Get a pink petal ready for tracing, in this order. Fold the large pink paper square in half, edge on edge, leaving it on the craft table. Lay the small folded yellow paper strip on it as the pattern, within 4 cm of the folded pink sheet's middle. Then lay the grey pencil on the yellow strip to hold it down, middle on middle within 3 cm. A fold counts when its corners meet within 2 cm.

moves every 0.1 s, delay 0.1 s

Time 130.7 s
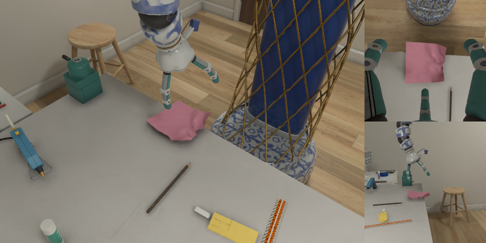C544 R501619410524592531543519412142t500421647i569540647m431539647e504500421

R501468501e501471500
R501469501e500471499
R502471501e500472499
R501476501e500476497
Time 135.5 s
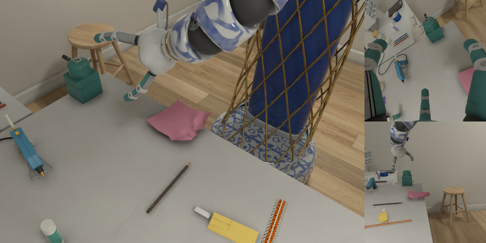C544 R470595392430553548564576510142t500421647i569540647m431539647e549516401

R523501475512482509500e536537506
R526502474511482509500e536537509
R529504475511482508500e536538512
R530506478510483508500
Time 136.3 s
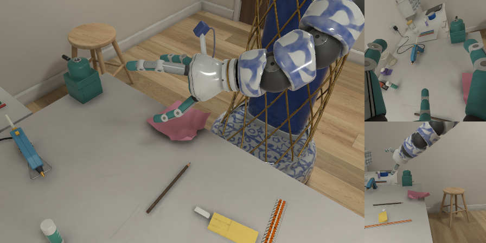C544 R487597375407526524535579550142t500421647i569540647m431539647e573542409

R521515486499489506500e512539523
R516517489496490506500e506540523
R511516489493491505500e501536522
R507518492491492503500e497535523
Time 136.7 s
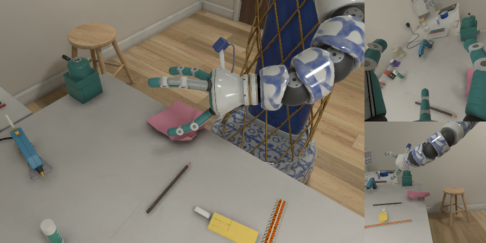C544 R493601370403520514525581553142t500421647i569540647m431539647e576551414

R504519494489493502500e493534524
R504518496488494501500e492532524
R506519499487495499500
R511520500486495497500
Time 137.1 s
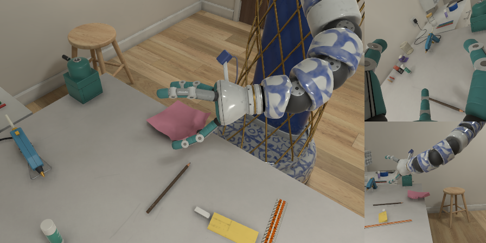C544 R495607367402519504518587546142t500421647i569540647m431539647e575562421

R517519500486495495500
R522519501486496493500
R527517501486497491500
R531514500486498488500
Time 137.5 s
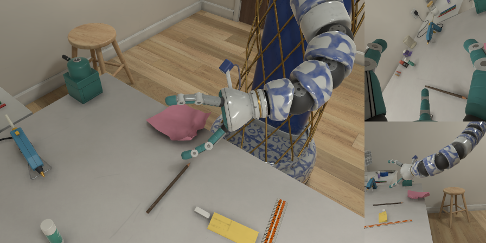C544 R501614366403524495522593531142t500421647i569540647m431539647e575572432

R535513501487499486500
R536509500487500485500
R535505501487501485500
R533504504488502484500
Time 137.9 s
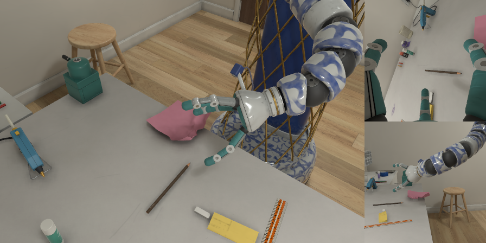C544 R512619366408538489536592517142t500421647i569540647m431539647e577575438

R531501505488502484500e514499518
R528499506488503484500e515495517
R526495507487505483500
R523493509487506482500
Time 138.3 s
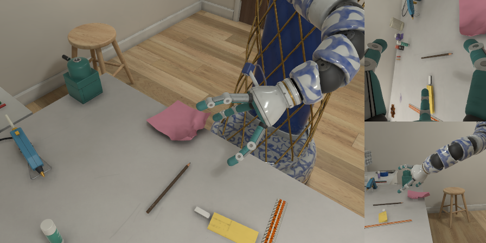C544 R521621367415550486550587506142t500421647i569540647m431539647e580575443

R519491510487507483500
R515491511488507484500
R512489510488508484500e508490514
R509489512489508484500e508489513
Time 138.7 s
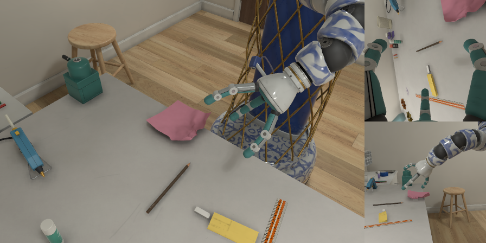C544 R528618370425564483566575490142t500421647i569540647m431539647e583572448

R504488514489509484500e506488513
R501488515489510485500e504488512
R498486515489511485500
R497486515490511485500
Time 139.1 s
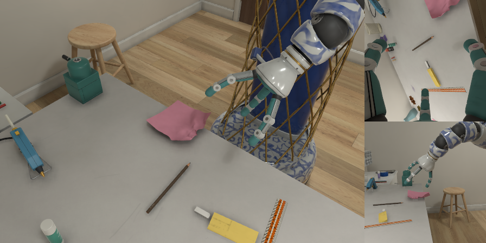C544 R530615375437576480577557473142t500421647i569540647m431539647e586568454

R494487517490511486500
R492488518490512486500e500487510
R489489519491512487500e500487509
R486489519491513487500e499485507
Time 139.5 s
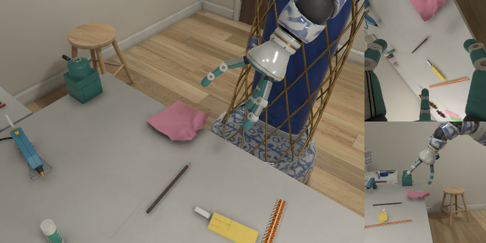C544 R529611379447582479581542459142t500421647i569540647m431539647e585565457

R485490520492513488500
R484491521492513488500
R483492523492513489500
R484494523493512489500e496489508
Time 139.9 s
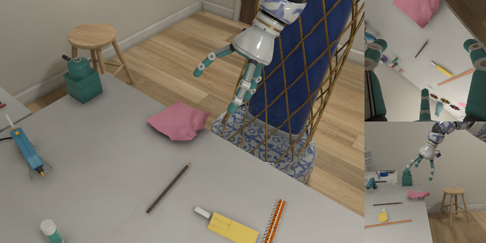C544 R524608385456587477579525444142t500421647i569540647m431539647e584561459

R483493523493512490500e496488506
R482494523494512491500e496488505
R483495523494512491500e495489505
R482496523494512491500e494489505
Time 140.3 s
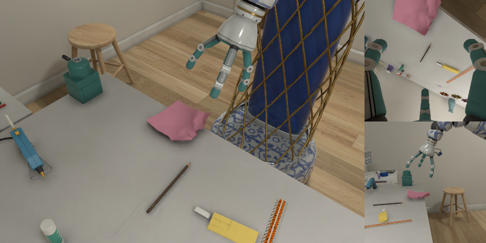C544 R518606394465590475572509431142t500421647i569540647m431539647e583556462

R484498524495512492500
R486500524496511492500
R487500523496511493500
R489500522496510493500e496493506
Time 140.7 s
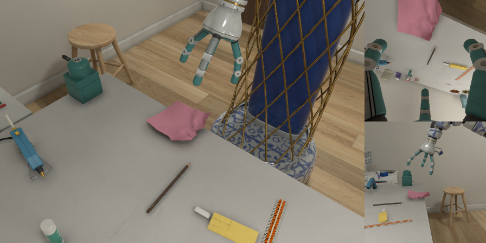C544 R513606400470592474564499423142t500421647i569540647m431539647e581554464

R491501522497509494500e497493505
R492503521497508494500e498493506
R493503520498508495500
R495503518498507495500
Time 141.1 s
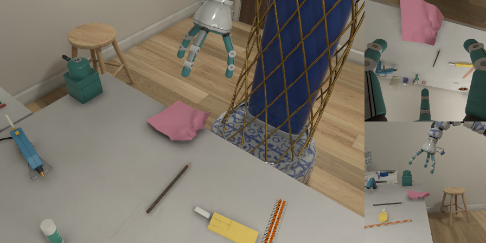C544 R510606407474593473555491417142t500421647i569540647m431539647e580552466

R496503517498507495500
R498504516499506496500
R499504514499505496500
R499503512499504497500
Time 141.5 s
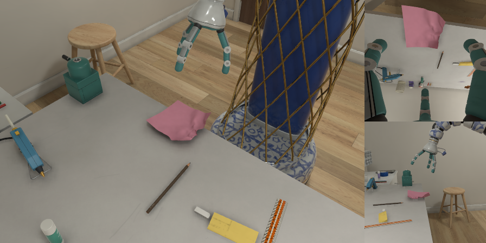C544 R508607413477593472547486413142t500421647i569540647m431539647e579551468

R499503511499503497500
R500502509500503498500
R500501507
R500500504500502499500
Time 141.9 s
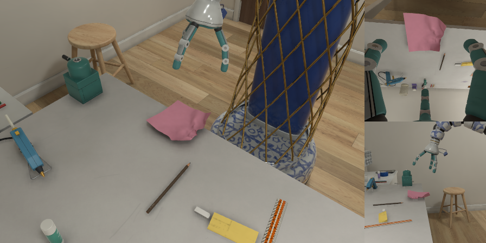C544 R507609417479594472543483411142t500421647i569540647m431539647e579551469

hold
hold
hold
R501514500499500501500e498514509
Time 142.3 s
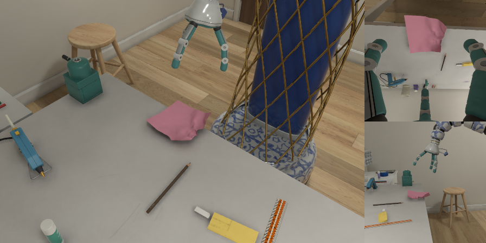C544 R507609418480594473541483411142t500421647i569540647m431539647e579551469

R501529500498500502500e498524516
R501544501497500502500e500528520
R501550500496499503500e499533523
R502555500496499503500e497539526
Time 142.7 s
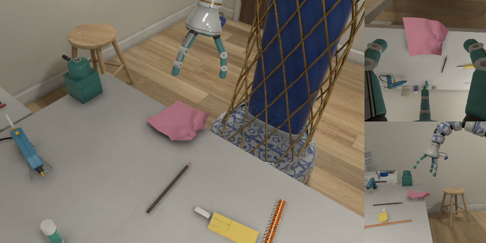C544 R507616418478593471542482411142t500421647i569540647m431539647e578557473

R502556500496500503500
R503552500496500502500
R503548501496500502500
R502539501497500502500
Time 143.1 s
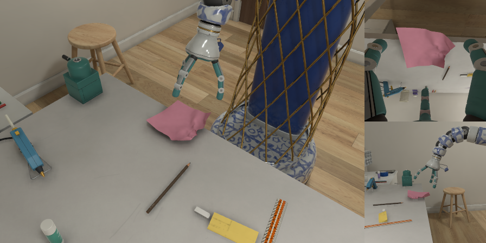C544 R507634417476591468543480412142t500421647i569540647m431539647e577568480

R502531500497500502500
R502520500
hold
hold
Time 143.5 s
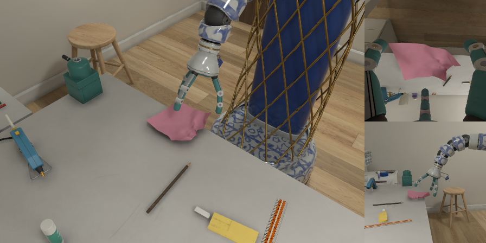C544 R507645417474590465543478412142t500421647i569540647m431539647e577574484

hold
hold
R499507499
R498514497e495505496
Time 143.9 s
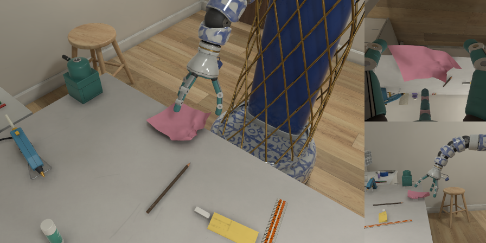C544 R507646417474590464543478412142t500421647i569540647m431539647e577575484

R497519495
R498520494
R497518494
R496516494
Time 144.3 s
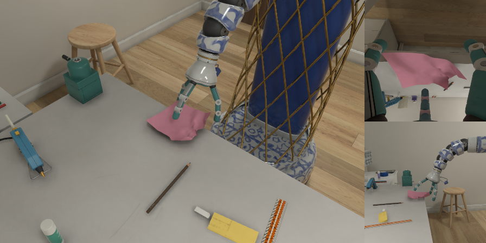C544 R506653415474590465543478412142t500421647i569540647m431539647e574578483

R497516494
R496516494
R496515494
R495513495
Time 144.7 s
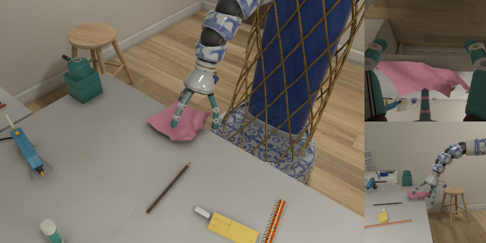C544 R505658414474590465543478412142t500421647i569540647m431539647e572580482

R498509496
hold
hold
R500500499
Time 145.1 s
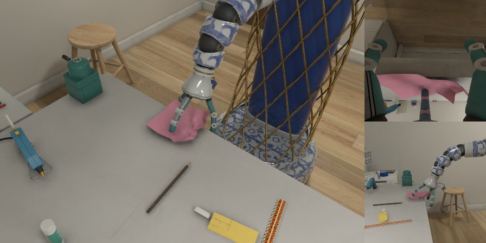C544 R504661412474590465543478412142t500421647i569540647m431539647e570582481

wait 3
R501500500
R501502500
R501503500
hold
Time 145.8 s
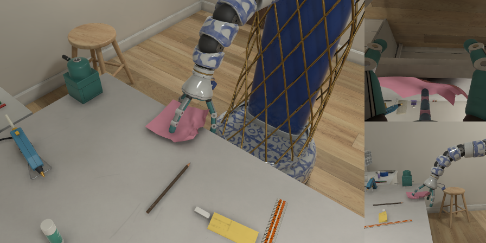C544 R504661412474590464543478412142t500421647i569540647m431539647e570582481

R500500500502500498500
R500497501505500497500m501500500
R500494501508500495500
R501493500509500493500
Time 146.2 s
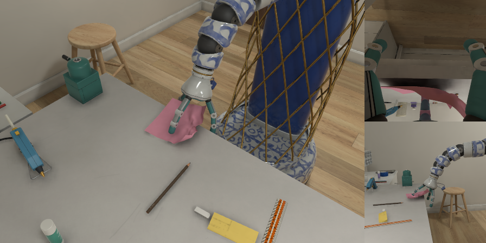C544 R504661412476592468543480412142t500421647i569540647m431540646e568582479

R501492500510500492500
R501492500510500492500
R501491501510500492500m502500500
R501491500510500493500
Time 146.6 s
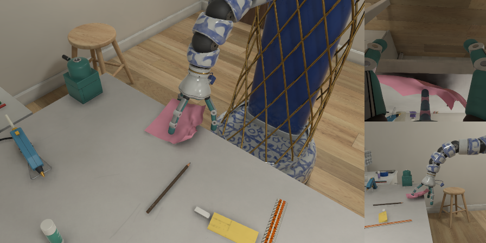C544 R504659413483596476541485410142t500421647i569540647m430540646e564579475

R500493499508500495500m503499501
R501496500e493494488
hold
Rm501499501
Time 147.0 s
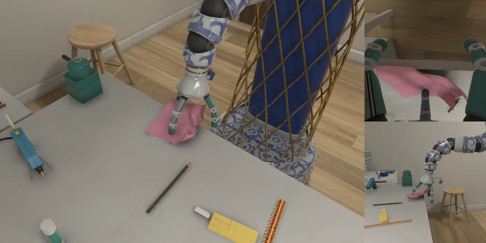C544 R504657413488598484540490409142t500421647i569540647m432540646e560577470

hold
hold
R500500501501498499500
R499500501501496499500m501498501
R498500502502495498500
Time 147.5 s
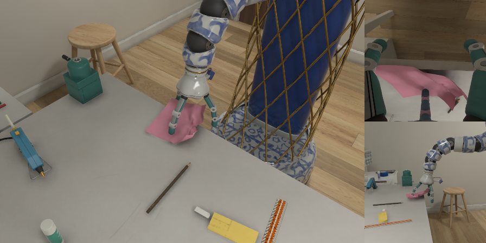C544 R504657413489598485542491410142t500421647i569540647m431540646e560577469

R497499502503494498500
R497499502503494498500m502498501
R497499502503495498500
R498499501503497498500m503498501
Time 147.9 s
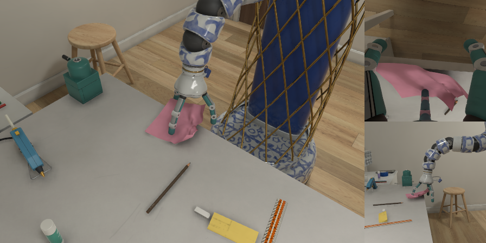C544 R503657414491599486547491412142t500421647i569540647m430540646e558577469

R499499500502498499500
R499500500m504498501
hold
hold
Rm504497502
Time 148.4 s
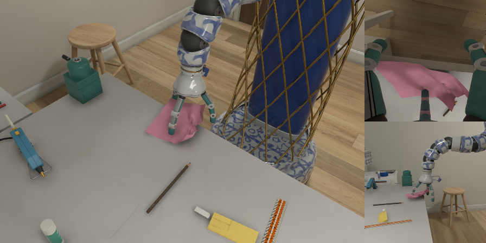C544 R503656414493599487549492413142t500421647i569540647m430540646e556577468

Rm505497502
hold
R500500499t500512500i490494500m513493501
R499499498502500499500m512493501
R499498498503500499500t500510500i490494500m512493501
R499499497503500498500t500506500i491495500m513493501
R499499497503500498500t500504500i496498500m512493501
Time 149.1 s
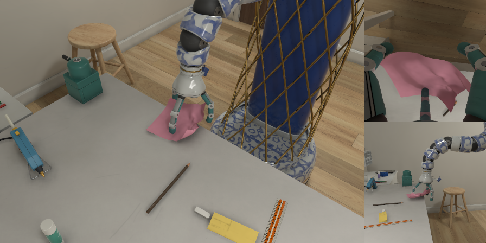C544 R503656414493599488549493413123t500433647i559534647m437537646e555577467

R499499497503500498500t500504500i496498500m507496501
R499499498504500498500t500505499i497498499m507496501
R499499498504500498500t500503500i500500499m504498501
R499499498504500498500t500496500i499499500m505497501
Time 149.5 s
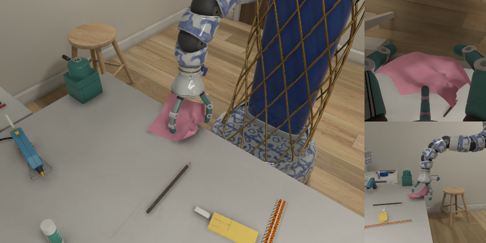C544 R502655413494599490549494413111t500438647i553531647m442533645e553576465

R499500498504500498500t500496500i498499500m506496501
R500500498
R500500497503500498500m505496501
R500500498503500498500t500502500i498499500m505496501
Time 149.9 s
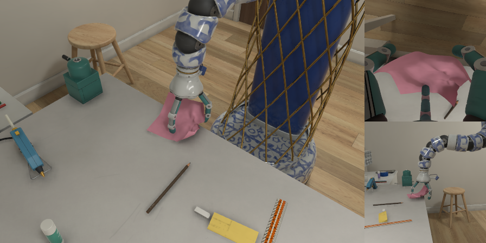C544 R501654412496600493549496413109t500436647i551530646m445532646e551575463

Ri498499500m505496501
hold
Rt500501500i498499500m505496501
Rt500501500
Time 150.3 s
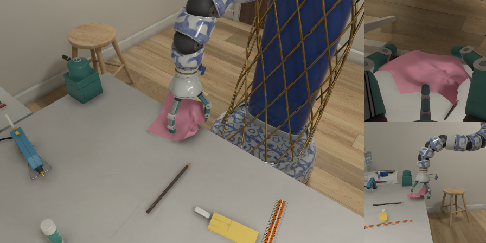C544 R501654411497600494549496413104t500438647i549528646m447531646e550575462

hold
Rt500501500
R501501499502500499500i501500500m503497501
R500501498503500498500t500499500i504502500m501499501
R500500498504500498500t500499500i505503500m499500501
R500500497504500498500i505503500
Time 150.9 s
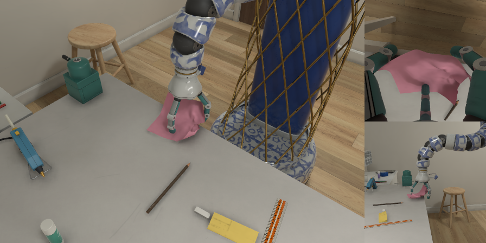C544 R501654411497600495549497413104t500438647i550529646m448531646e549574462

R500500497504500497500m498500501
R499500497504500497500m498500501
R499500498504500497500
R499500498504500498500
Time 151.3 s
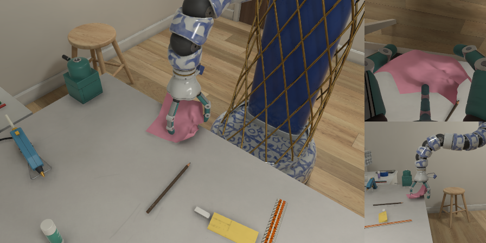C544 R501653410499600498549499413109t500438647i554531646m446531646e547573459

R500500498504500498500
R500500498504500498500
R500501498
hold
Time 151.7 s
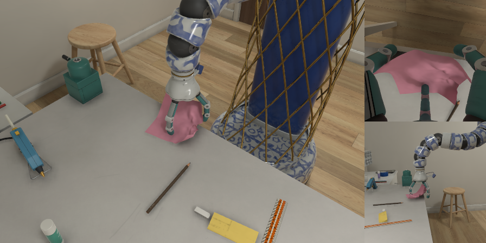C544 R500653410501600501549500413109t500438647i554531646m446531647e544573457

hold
hold
R500501499503504498500
R500500499504508497500
R499500499505512496500
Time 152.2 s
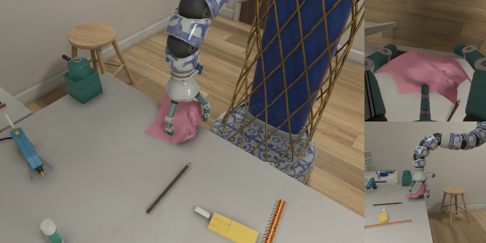C544 R500652409501600501548501412109t500438647i554531646m446531647e543572457

R499499499506513496500
R499499499506514496500
R498499499506514496500
R498499499505514496500m499497501
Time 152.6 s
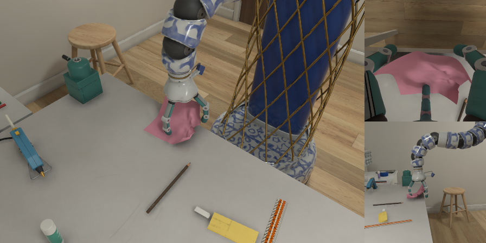C544 R500652409505600505536503407109t500438647i554531646m446533646e540570454

R498499499505514496500
R497499499505514495500
R498499499504513495500m499497500
R498500500503509496500
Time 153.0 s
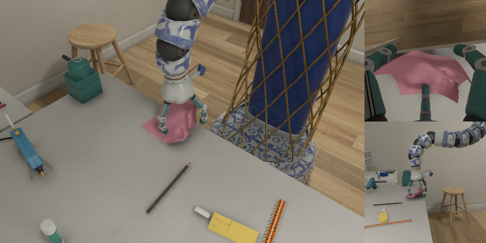C544 R499651408510599508522506403109t500438647i554531646m446533647e535568451

Rm498496500
hold
Rm498497501
hold
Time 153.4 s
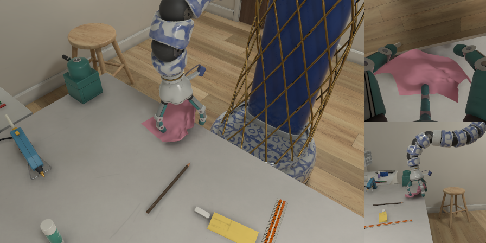C544 R499650408513599509515507401109t500438647i554531646m446531646e532568451

hold
R499501501502506498500
R499500500503510497500
R498500499504514496500
R499500499504515496500
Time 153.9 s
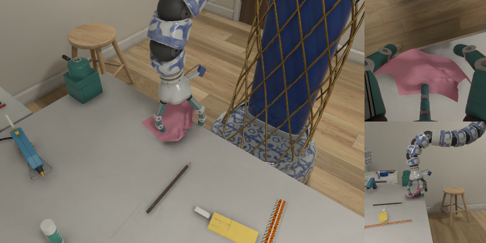C544 R499650408515598509506508401108t500438647i554531646m446530647e530567450

R499500499503516495500
R499500499503516495500m498500500
R499500499502516495500
R499500499502516495500m497500500
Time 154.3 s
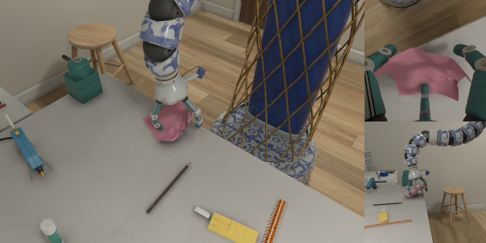C544 R498649407520598509491510401108t500438647i554531646m447530647e526566450

R499500498502516495500
R498500498502516495500m496500500
R498500498502516495500m496501500
R497500499502516495500
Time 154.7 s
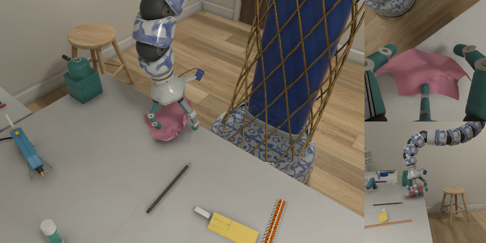C544 R497649406525597506475512404108t500437647i554531646m447530647e522565450

R496500499501516494500
R496500499501516494500m495501500
R496500499500516495500
R496500499500516495500m494502500
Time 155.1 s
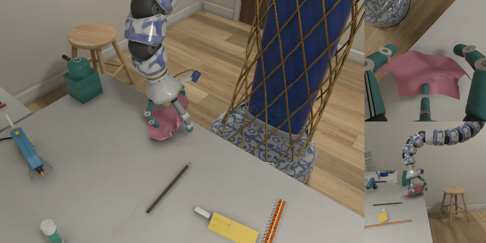C544 R496648405530595502459515410108t500437647i554531646m448530647e517565451

R496500499500516495500
R495500499500516494500m493502500
R495500499500516494500
R494500500500515495500
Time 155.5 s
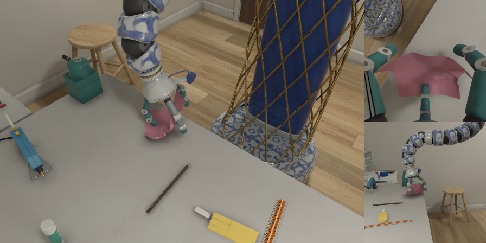C544 R494647404534594496445517418108t500437647i554531646m447531647e514565453

R494500500500515495500
R495500500499515495500m493502499
R497501500499511496500
R499501501m494503499
